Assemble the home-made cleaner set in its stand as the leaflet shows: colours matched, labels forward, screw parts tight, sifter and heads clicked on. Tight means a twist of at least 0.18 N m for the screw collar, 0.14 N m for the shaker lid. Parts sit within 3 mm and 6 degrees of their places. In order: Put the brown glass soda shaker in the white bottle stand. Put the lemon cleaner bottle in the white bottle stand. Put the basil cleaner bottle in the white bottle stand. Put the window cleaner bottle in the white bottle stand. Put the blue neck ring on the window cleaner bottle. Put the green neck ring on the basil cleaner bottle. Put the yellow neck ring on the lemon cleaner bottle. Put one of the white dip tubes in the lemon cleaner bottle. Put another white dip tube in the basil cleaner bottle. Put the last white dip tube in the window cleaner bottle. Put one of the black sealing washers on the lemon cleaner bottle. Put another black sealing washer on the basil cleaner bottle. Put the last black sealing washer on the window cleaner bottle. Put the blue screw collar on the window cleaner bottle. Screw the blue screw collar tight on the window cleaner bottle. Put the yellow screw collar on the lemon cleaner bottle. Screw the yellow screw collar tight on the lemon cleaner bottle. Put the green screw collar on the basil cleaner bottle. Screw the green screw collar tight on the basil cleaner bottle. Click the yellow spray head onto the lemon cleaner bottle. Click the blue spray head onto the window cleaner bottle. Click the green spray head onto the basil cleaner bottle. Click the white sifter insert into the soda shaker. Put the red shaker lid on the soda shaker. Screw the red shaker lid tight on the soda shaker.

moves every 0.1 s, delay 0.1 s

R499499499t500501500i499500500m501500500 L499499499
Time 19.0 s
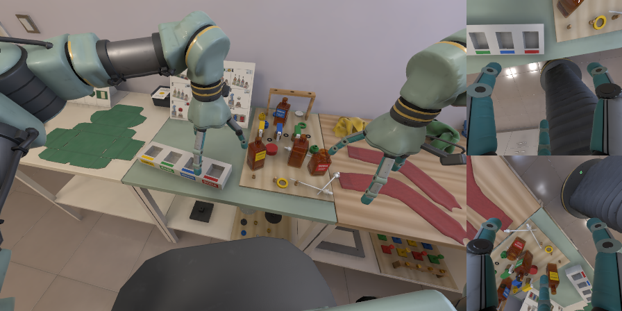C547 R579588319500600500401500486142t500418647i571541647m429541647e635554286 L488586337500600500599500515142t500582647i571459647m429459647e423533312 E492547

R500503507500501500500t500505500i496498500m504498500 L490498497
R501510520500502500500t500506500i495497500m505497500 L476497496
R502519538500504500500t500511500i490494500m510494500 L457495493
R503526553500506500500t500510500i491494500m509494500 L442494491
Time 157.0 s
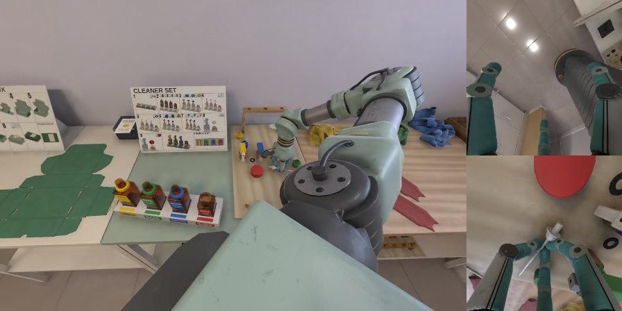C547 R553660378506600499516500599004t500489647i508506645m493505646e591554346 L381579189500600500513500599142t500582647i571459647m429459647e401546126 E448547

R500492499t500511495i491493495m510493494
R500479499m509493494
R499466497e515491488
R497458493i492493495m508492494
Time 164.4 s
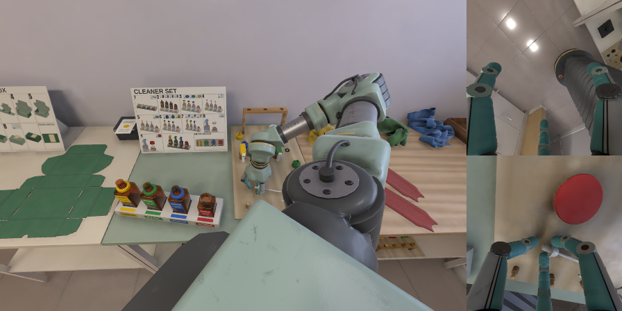C547 R524660353500600500598500482025t500480646i519510647m483510647e582560353 L381580189500600500513500599142t500582647i571459647m429459647e401547126 E448547

Rt500504500
Rt500504500
Rt500504500
Rt500504500
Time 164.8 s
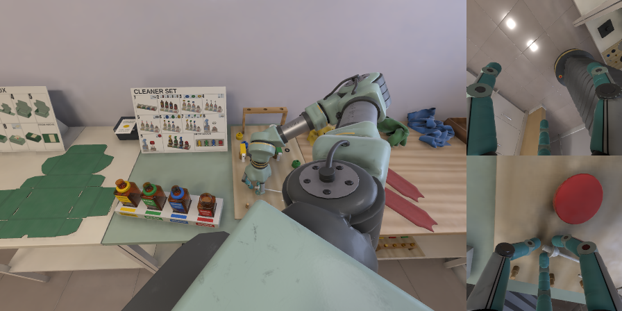C547 R524660353500600500598500482023t500486646i520511647m481511647e582560353 L381580189500600500513500599142t500582647i571459647m429459647e401547126 E448547

Rt500504500
Rt500501500i497498499m503498499
Rt500504498i492496497m508496497
Rt500502500i495498500m505498500
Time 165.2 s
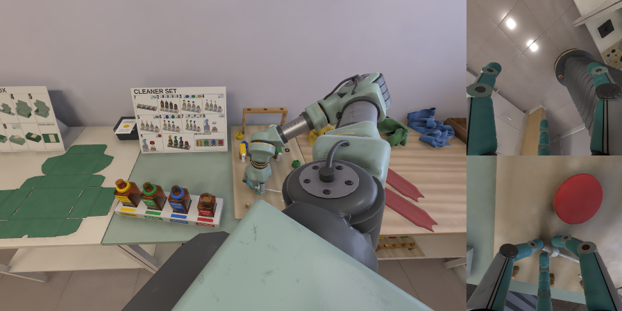C547 R524660353500600500598500482018t500489646i519510646m483509646e582560353 L381580189500600500513500599142t500582647i571459647m429459647e401547126 E448547

Rt500501499i498499499m502499499
Rt500504498i496498498m504498498
Rt500500501i498499501m501499501
Rm502499502
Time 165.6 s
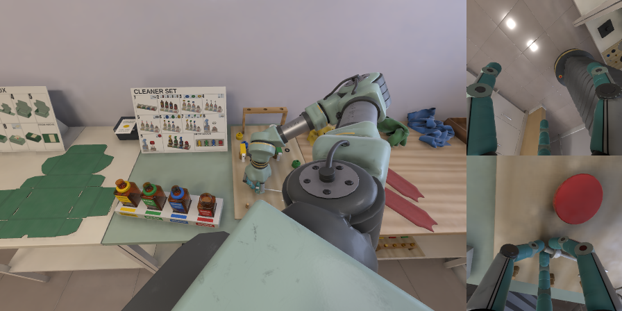C547 R524660353500600500598500482009t500493645i514508645m488507645e582560353 L381580189500600500513500599142t500582647i571459647m429459647e401547126 E448547

Ri499499502m501499502
Ri496498500m504498500
Ri495497500
Rt500501499i498499499m502499499
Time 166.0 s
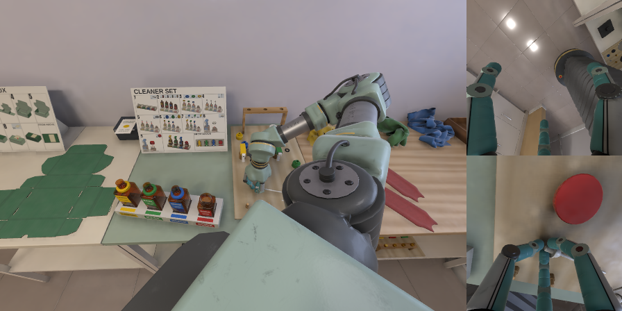C547 R524660353500600500598500482008t500491647i512507647m489506647e582560353 L381580189500600500513500599142t500582647i571459647m429459647e401547126 E448547

Rt500505498i494497497m506497497
Rt500499500i496498499m503499499
Rt500498501i495498500m504499500
Rt500501500i495499498m504499498
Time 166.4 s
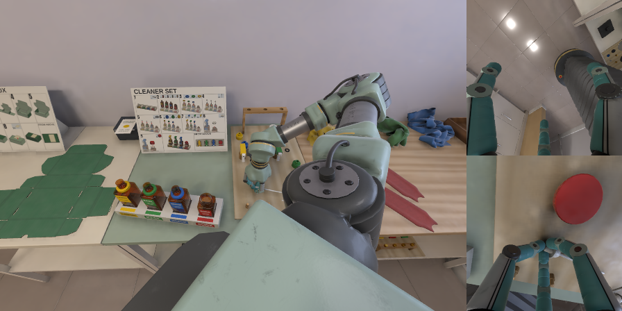C547 R524660353500600500598500482007t500491646i511505648m489505647e582560353 L381580189500600500513500599142t500582647i571459647m429459647e401547126 E448547

Rt500499500i496499499m503500499
Rm504500499
Ri495499499
Ri495499498m505500498
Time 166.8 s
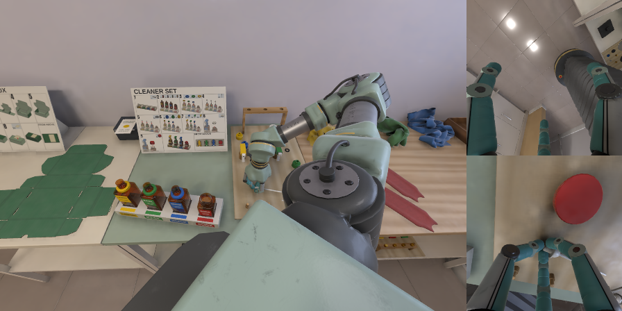C547 R524660353500600500598500482007t500490646i511505648m489505648e582560353 L381580189500600500513500599142t500582647i571459647m429459647e401547126 E448547

R496490499499499501500i494499498m506500498
R489476498497497503500
R473463497492493507500i494499497m507500497
R456457495487488511500i493499497
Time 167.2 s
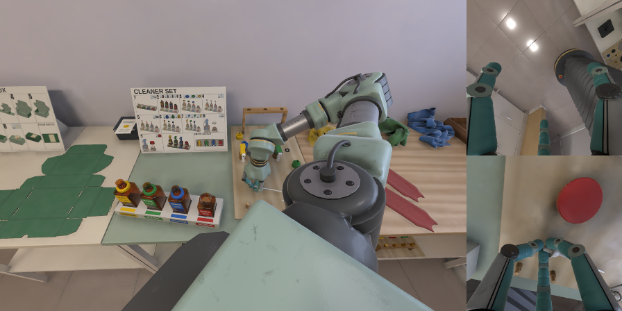C547 R521655353497600497599502484007t500490646i511505648m489505648e583559353 L381580189500600500513500599142t500582647i571459647m429459647e401547126 E448547

R442456493484484515500m508500497
R435456492483482517500i492499496m508500497
R433456492483482519500m509500497
R433455492484482521500i491499496e468499518
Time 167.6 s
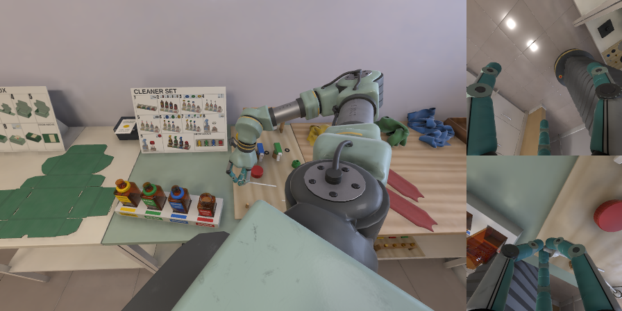C547 R501641350483596478598518501007t500490646i511505647m489505647e577559356 L381580189500600500513500599142t500582647i571459647m429459647e401547126 E448547

R433456492484482522500
R433456492485483523500i490499496m510499496
R433456492486484524500
R433456491486485525500m511499496
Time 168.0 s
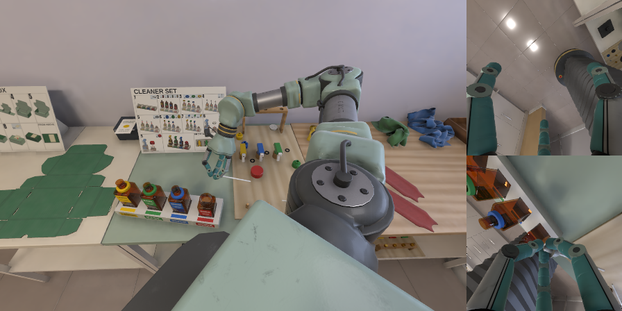C547 R479628347468585457590542514007t500490646i511505647m489505648e566559361 L381580188500600500513500599142t500582647i571459647m429459647e401547126 E448547

R433456491487486525500i489499495m511499495
R433457491487486526500
R433457491488487527500i488498495m512499495
R433458491489488528500m512499495
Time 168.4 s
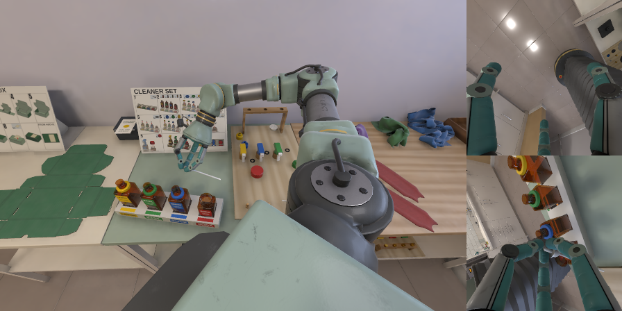C547 R457614344455566440572567519006t500490646i511505647m490505647e552562365 L382580188500600500513500599142t500582647i571459647m429459647e402547126 E448547

R433457491490490528500
R433457491490491529500i487498494m513498494
R433458491490492529500
R435459491490493529500i486498494e445519498
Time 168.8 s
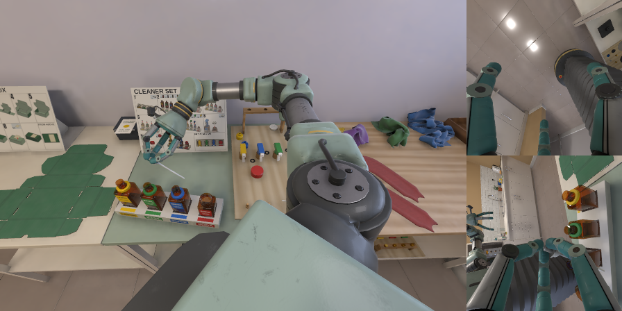C547 R436600341446543428546587517006t500490646i511505647m490505647e536567367 L382580188500600500513500599142t500582647i571459647m429459647e402547126 E448547

R439462491491495527500
R445465492492497525500i485498493m514498493
R454472493494498522500
R462479494495499518500i485498493m515498493
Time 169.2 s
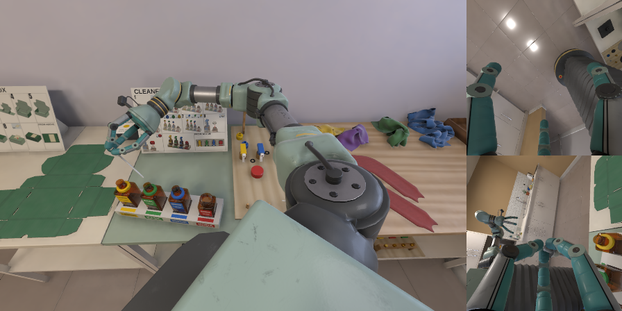C547 R417588338441520422519598510006t500490646i510505647m490505647e520573365 L382580188500600500513500599142t500582647i571459647m429459647e402547126 E448547

R473489496497499513500i484498493m515498493
R484500497498500508500
R494505499499500504500m515498492
Ri483498492m516498492
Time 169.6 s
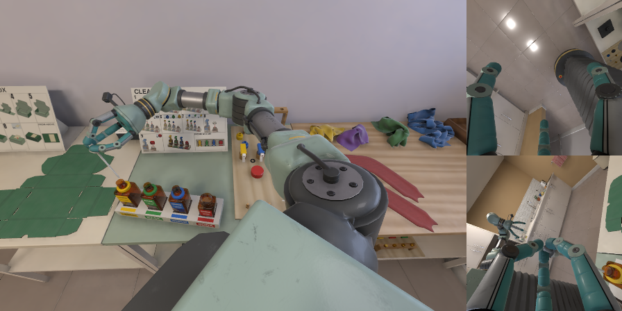C547 R410586337440511421508599508006t500490646i510505648m490505647e513576363 L382580188500600500513500599142t500582647i571459647m429459647e402547126 E448547

hold
hold
Ri482497491
R501499499m517498491
hold
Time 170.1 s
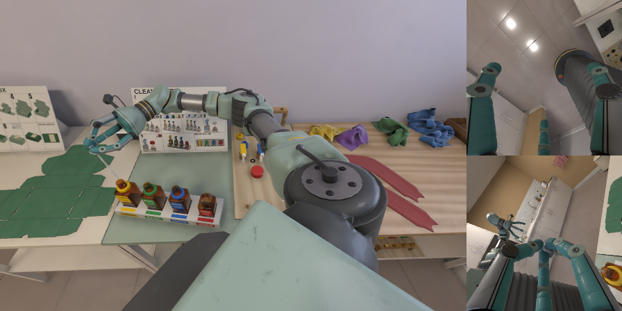C547 R409587337439510421507599508006t500490646i510505647m490505647e513577363 L382580188500600500513500599142t500582647i571459647m429459647e402547126 E448547

hold
Ri481497490m518498491
hold
hold
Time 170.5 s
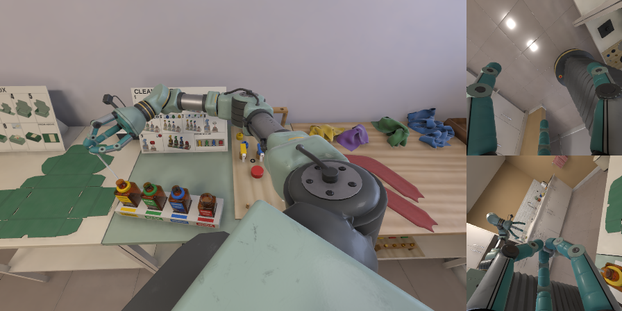C547 R409587337439510421507599508006t500490646i510505647m490505647e513577363 L382580188500600500513500599142t500582647i571459647m429459647e402547126 E448547

Ri480497490
R502498500m519498491
Ri480497489
Rm519498490
Rm520497490
Ri479497489
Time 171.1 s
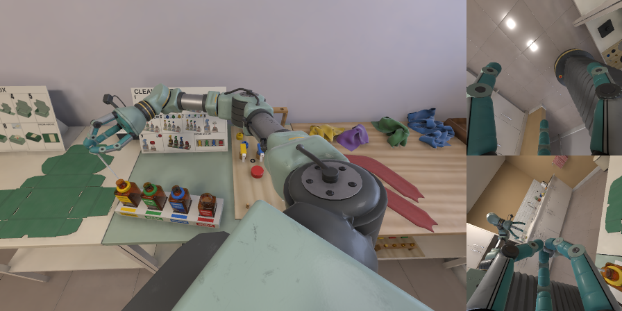C547 R409587337439510421507599508005t500490646i510505647m490505647e513577363 L382580188500600500513500599142t500582647i571459647m429459647e402547126 E448547

hold
Rm521497489
R502500500
R503505499499500502500
R503510499i478498488
R503515499499500502500m522497488
R502517499
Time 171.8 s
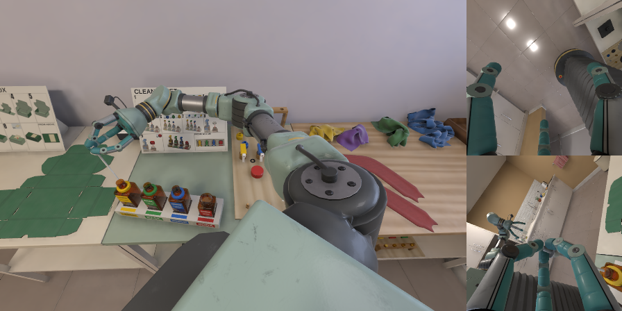C547 R410589337439509421506600507005t500490646i510505647m490505647e513579363 L382580188500600500513500599142t500582647i571459647m429459647e402547126 E448547

R502520499i478497488
R501524500m523497488
R501532500
R501540500i477497487
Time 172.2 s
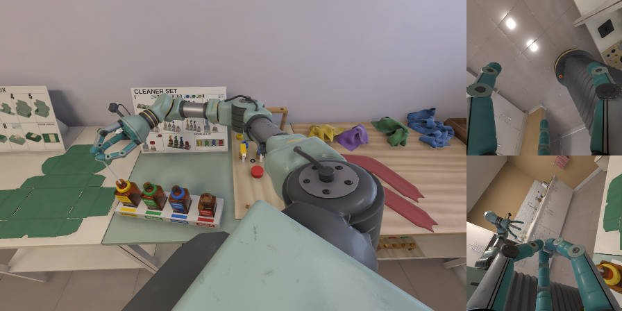C547 R410596337439508421505600507005t500490646i510505647m490505647e512583361 L382580188500600500513500599142t500582647i571459647m429459647e402547126 E448547

R501545499
R502546499m524497487
R502543499
R502537499
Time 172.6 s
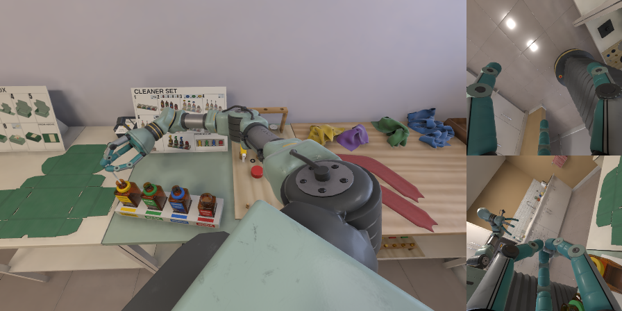C547 R410610337439508421505600506005t500490646i510505647m490505647e510590358 L382580188500600500513500599142t500582647i571459647m429459647e402547126 E448547

R502530500i476497487m525496487
R502524499
R501520500m525496486
R501515499
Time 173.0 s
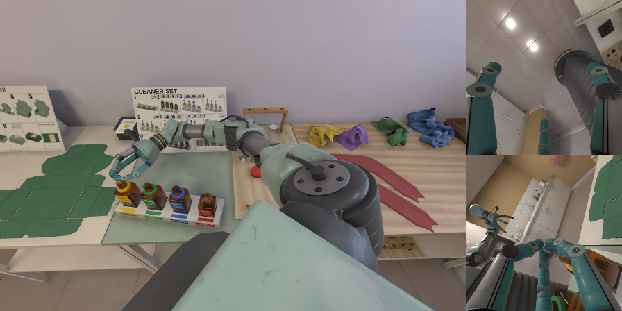C547 R410620337439508421505600507005t500490646i510505647m490505647e507594355 L382580188500600500513500599142t500582647i571459647m429459647e402547126 E448547

R501510500i475497486
R502504499m525496485
Rm526496485
hold
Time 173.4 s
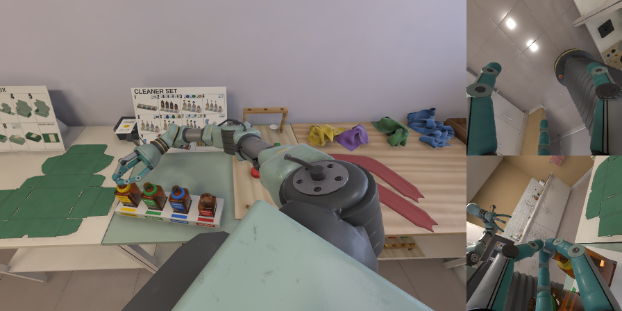C547 R410624337439508421505600506005t500490646i510505647m490505647e506596354 L382580188500600500513500599142t500582647i571459647m429459647e402547126 E448547

hold
Rt500494500i480500487m520500486
Rt500487500i487505488m513505488
Ri489506489m511506489
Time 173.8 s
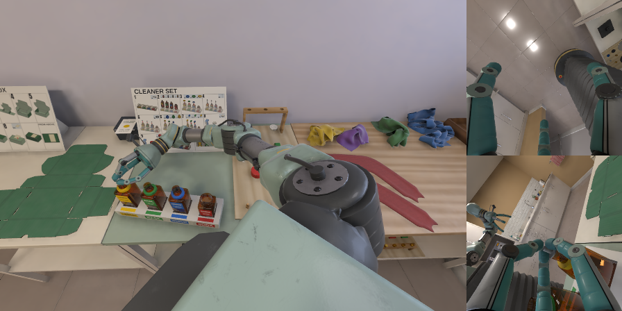C547 R410624336439508421505600507007t500487646i510505646m491505646e506596354 L382580188500600500513500599142t500582647i571459647m429459647e402547126 E448547

Ri491507491m509507491
Ri493506494m507506494
Ri494506496m505506496
R506500505500500499500i495506499m504506499
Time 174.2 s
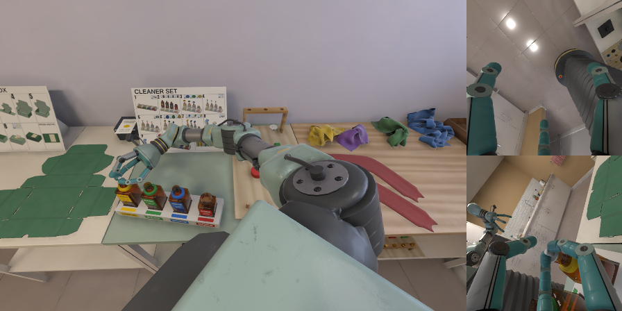C547 R410623336439508421505600506018t500477646i511509640m490509640e506596354 L382580188500600500513500599142t500582647i571459647m429459647e402547126 E448547

R516494513499500496500i497506501m502506501
R531490520497502489500i499506502m501506502e526484516
R553492519491504474500i500506502m500506503e552475524
R571496512486507459500i500506502m497503503
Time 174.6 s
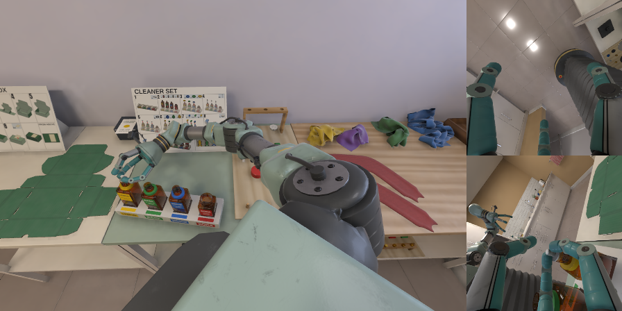C547 R415621340439511421511599505023t500477646i511514642m490515642e514592358 L382581188501600500513500599142t500582647i571459647m429459647e402547126 E448547

R582501504482511448500i507498504m492497504
R586504498480514443500t500499500i509496503m491496503
R586507496479518441500i508495502m493496502
R586508495480522441500
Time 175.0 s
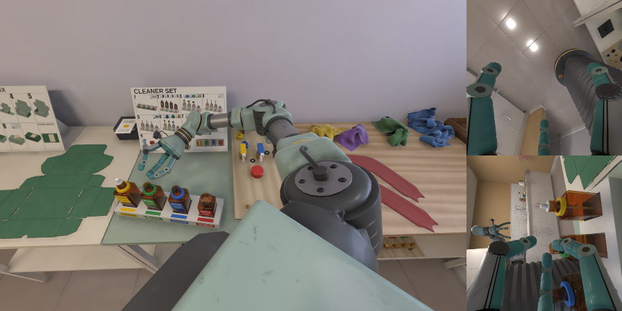C547 R439622342441529425560578483029t500477646i517513646m482513646e539579364 L382580188500600500513500599142t500582647i571459647m429459647e402547126 E448547

R585508495481525442500
R585508496482528443500
R585508495483532445500
R586508495484535446500
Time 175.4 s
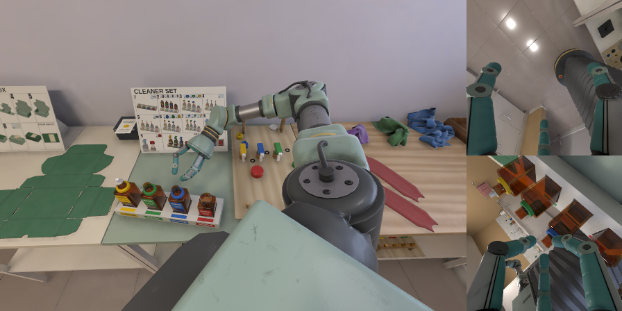C547 R466626341447551432584523451031t500476646i520511646m480511646e562566362 L382580188500600500513500599142t500582647i571459647m429459647e402547126 E448547

R585509495485538448500
R585509495487541449500
R584509495488544451500
R584508495490546453500i501501500m499501500
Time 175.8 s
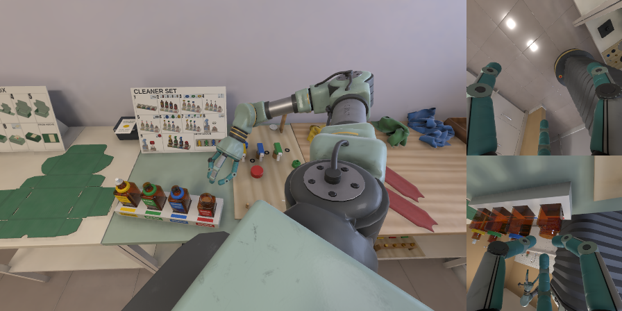C547 R493630340456570444554471421031t500476646i520511646m480511646e582558353 L381580188500600500513500599142t500582647i571459647m429459647e401547126 E448547

R584509495492549456500e554481457
R584509495494551458500e551480453
R584509495496553461500
R584509494498555463500
